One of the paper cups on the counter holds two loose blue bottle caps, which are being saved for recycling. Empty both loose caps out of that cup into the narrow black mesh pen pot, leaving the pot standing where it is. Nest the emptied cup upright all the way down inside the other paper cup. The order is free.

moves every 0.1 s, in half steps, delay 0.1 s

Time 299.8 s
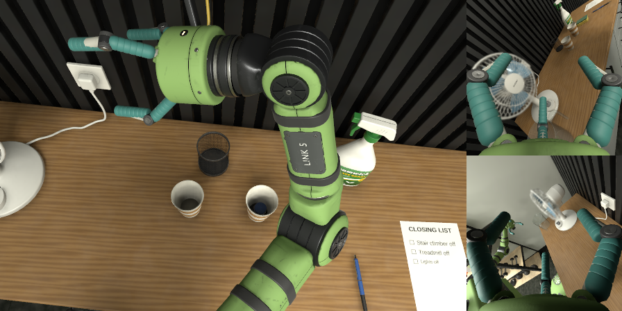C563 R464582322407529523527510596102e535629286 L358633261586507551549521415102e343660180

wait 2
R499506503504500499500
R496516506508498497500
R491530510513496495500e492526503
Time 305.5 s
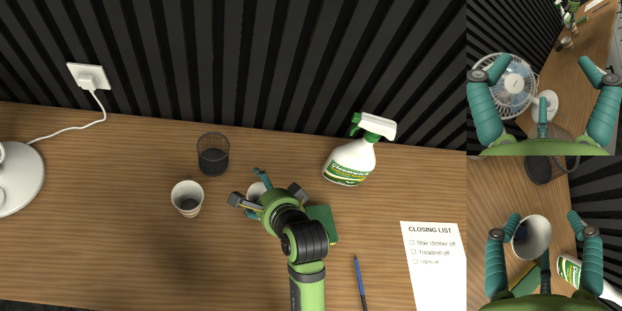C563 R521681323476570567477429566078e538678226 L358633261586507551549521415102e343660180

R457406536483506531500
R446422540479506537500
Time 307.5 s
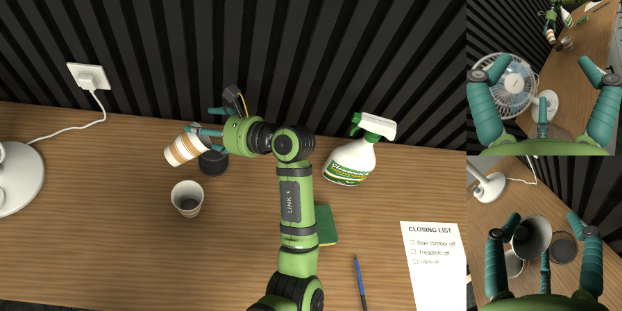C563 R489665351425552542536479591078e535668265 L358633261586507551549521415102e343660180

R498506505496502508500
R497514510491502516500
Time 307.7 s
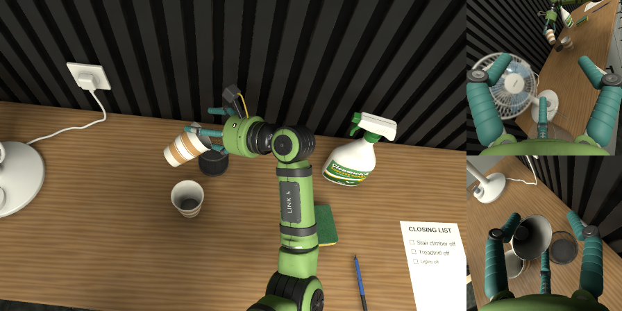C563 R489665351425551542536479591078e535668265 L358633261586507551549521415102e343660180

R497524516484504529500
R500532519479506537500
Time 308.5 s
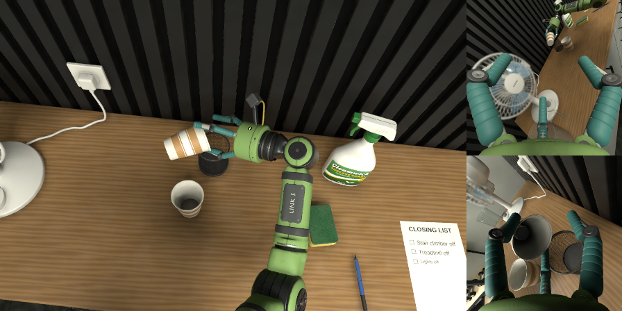C563 R491674355412528539544516588078e529673266 L358633261586507551549521415102e343660180

R515508506474508547500
R514508504474508547500
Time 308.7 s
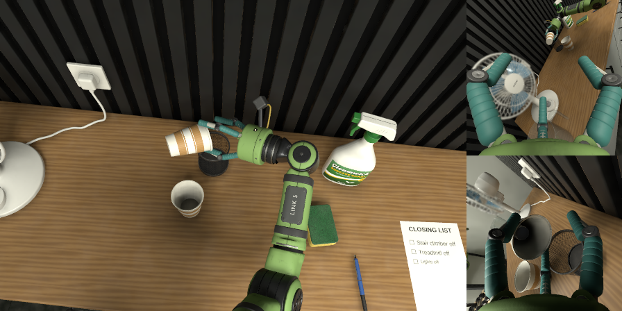C563 R492675356410519539543528586078e527674266 L358633261586507551549521415102e343660180

R514508504476508546500
R512508504476508546500
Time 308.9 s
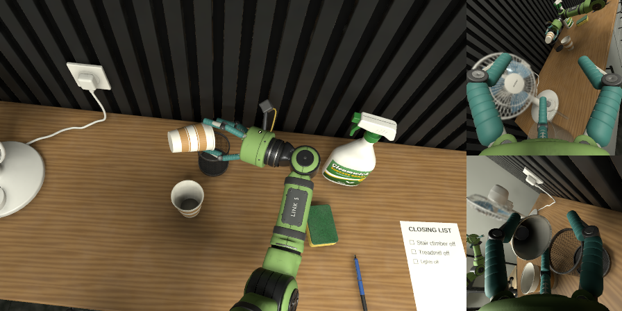C563 R493675356409511540541539583078e525675267 L358633261586507551549521415102e343660180

R511508502474508547500e470520500
R511508502476508546500
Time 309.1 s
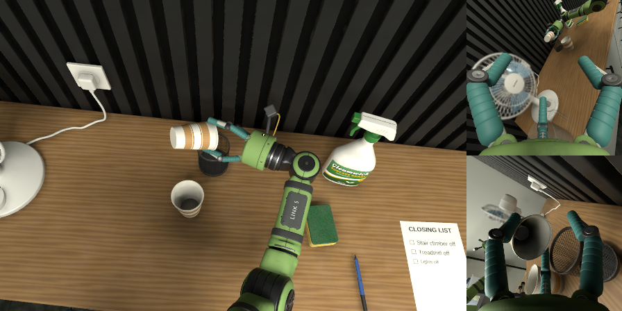C563 R494676356409502541537549579078e524676267 L358633261586507551549521415102e343660180

R509508501477508539500
R507508502483506531500
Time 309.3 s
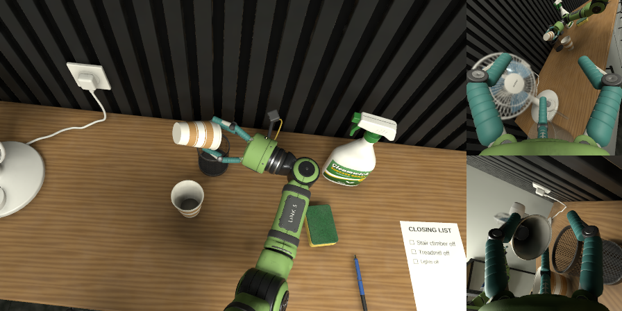C563 R495676357410494544532559574078e521678266 L358633261586507551549521415102e343660180

R504504501488504521500
hold
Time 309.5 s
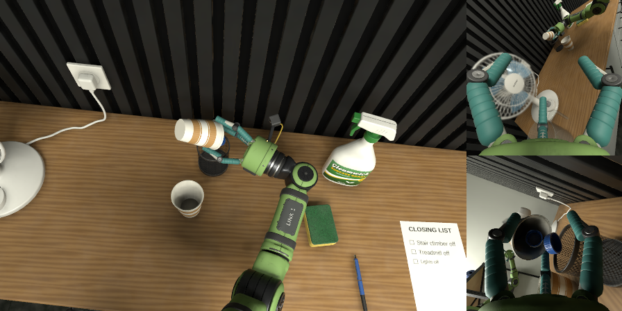C563 R495677357412488546528565571078e520679266 L358633261586507551549521415102e343660180

R502502499
hold
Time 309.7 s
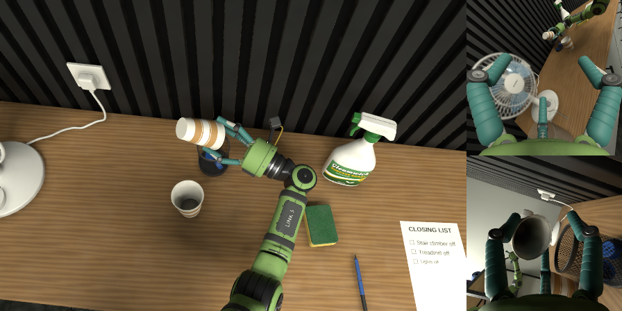C563 R495677357412486546526567569078e519680266 L358633261586507551549521415102e343660180

hold
hold
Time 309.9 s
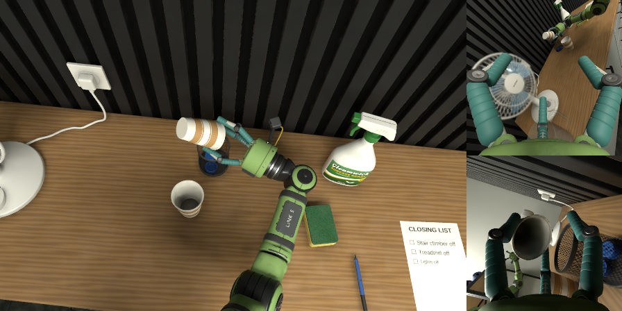C563 R496677357412486546526567569078e519680266 L358633261586507551549521415102e343660180

R500496500506498494500
R500494500510496486500
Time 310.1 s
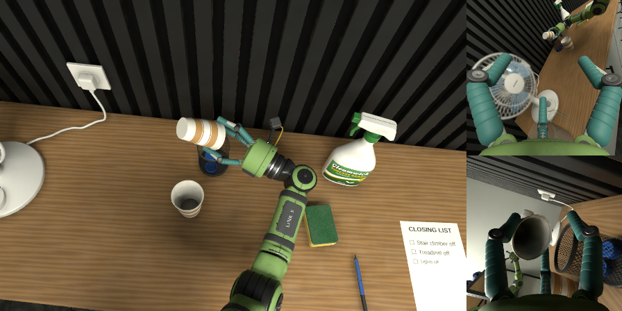C563 R496677357412486546526567569078e519680266 L358633261586507551549521415102e343660180

R500488500519492476500
R500486500525490468500
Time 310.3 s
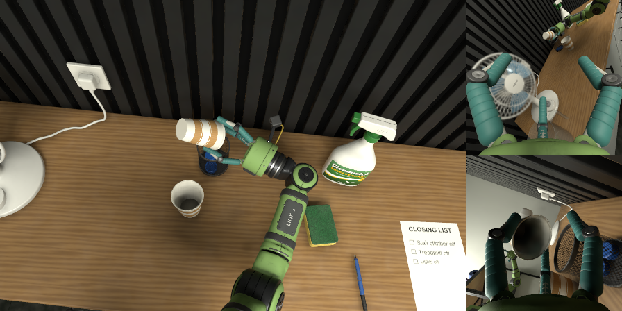C563 R496677357411488545528564572078e519679266 L358633261586507551549521415102e343660180

R497484497530488464500
R495484491531488462500
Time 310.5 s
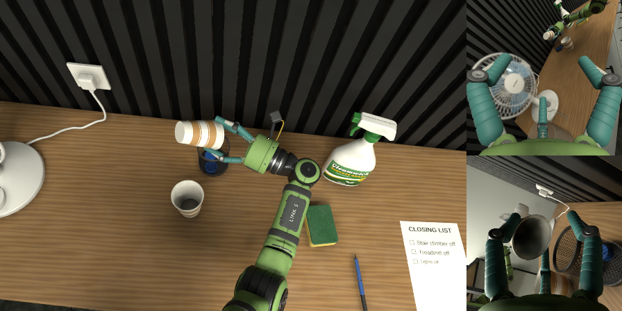C563 R496676357409493542531556577078e521677268 L358633261586507551549521415102e343660180

R492484488533488461500
R490486484533486459500
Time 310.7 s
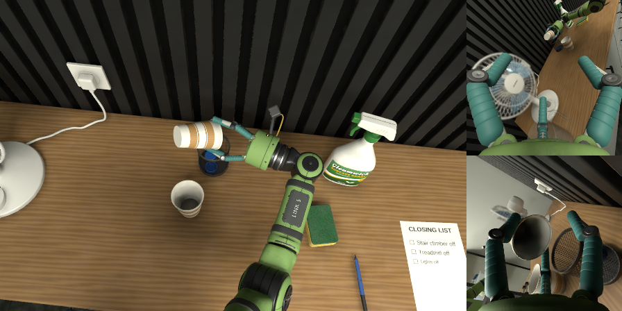C563 R495674356408498538533546582078e523676269 L358633261586507551549521415102e343660180

R490486482533486461500
R489486480533486461500
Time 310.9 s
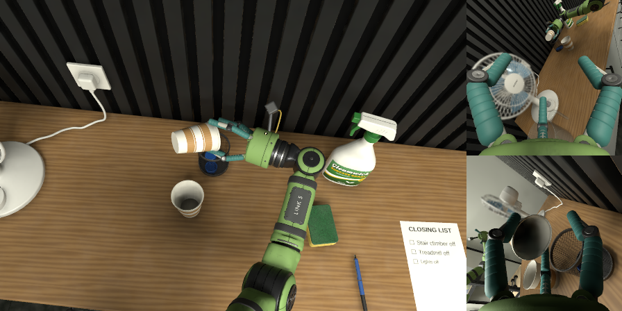C563 R494673355407505535535534587078e524674269 L358633261586507551549521415102e343660180

R489484480533488461500e515492495
R489482480533488461500e515492495
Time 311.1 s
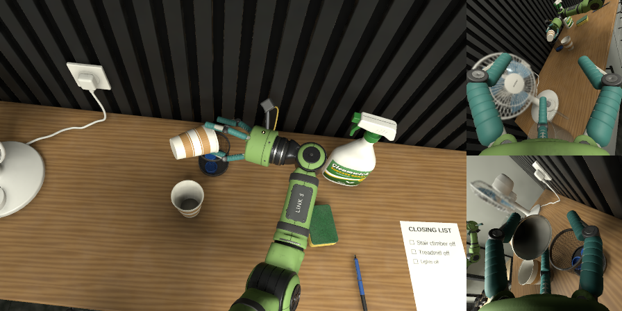C563 R494672353406512532534523591078e526673269 L358633261586507551549521415102e343660180

R487478481533488461500e515492495
R487474481533486459500
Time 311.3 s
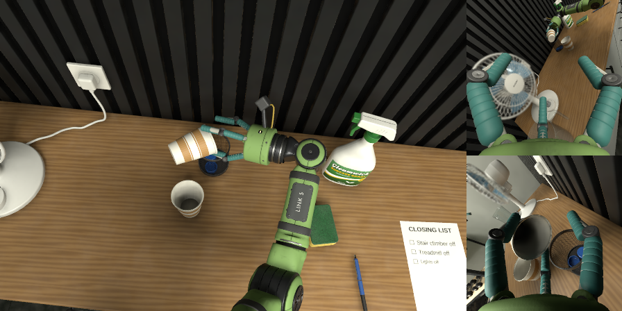C563 R493671352407519531533510594078e527673268 L358633261586507551549521415102e343660180

R487470481533486461500
R487466479533486461500
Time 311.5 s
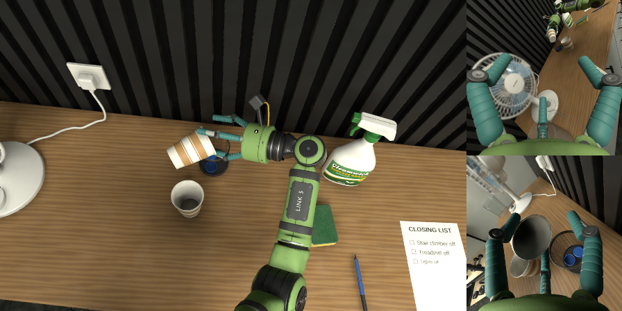C563 R492669350408526530530498595078e528672268 L358633261586507551549521415102e344660180

R487468479533486461500
R487464479533486461500
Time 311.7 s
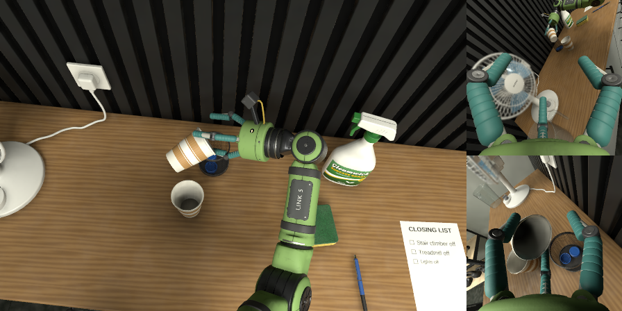C563 R491666349410533529526487596078e530671267 L358633261586507551549521415102e343660180

R487466479533488461500
R487468479531488462500
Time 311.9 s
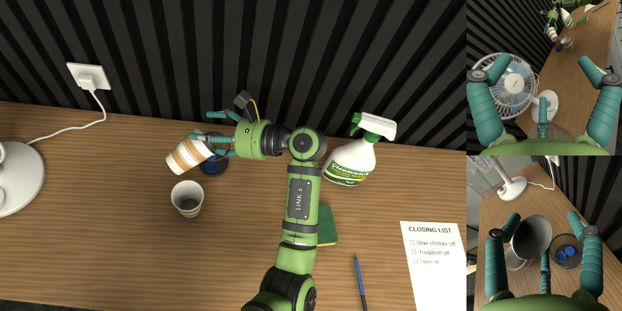C563 R490663347413540529520475595078e532669267 L358633261586507551549521415102e343660180

R487472479531488462500
R487474479531486462500
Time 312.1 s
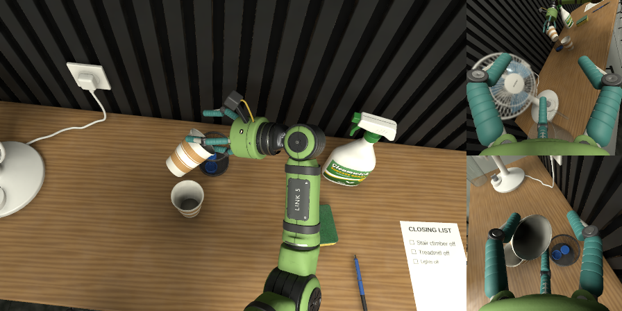C563 R489661346417546531515465593078e534668266 L358633261586507551549521415102e343660180

R486478477533486459500
R486480477533486461500
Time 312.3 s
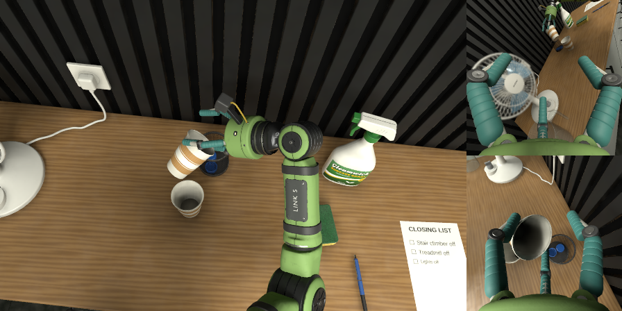C563 R488659344421552532507456590078e535666266 L358633261586507551549521415102e343660180

R486484477533486461500
R486486477533486461500
